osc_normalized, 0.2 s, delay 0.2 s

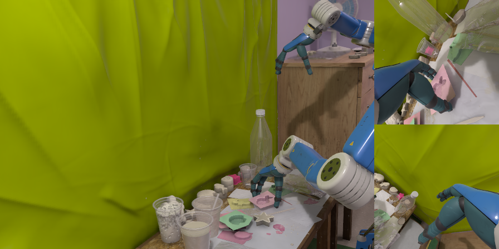R 492 -127 407, 0 0 -100, 100 0 0, 96, tips 15 -12 123, 21 106 124, 4 106 125. L 490 132 18, 11 19 -97, -91 41 -2, 78, tips 16 0 125, 21 -94 126, 4 -92 125. Camera -4 1224 593, 57 -78 -25, -82 -57 -7

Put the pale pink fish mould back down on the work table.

[0.000, 0.000, 0.000, 0.000, 0.000, 0.000, -1.00, 0.000, 0.000, 0.000, 0.000, 0.000, 0.000, 0.000, 0.000, 0.000, 0.000, 0.000, 0.000, 0.000, 0.000, 0.000, -1.00, -0.001, 0.054, -0.006, 0.001, -0.047, -0.006, 0.000, -0.070, 0.000]
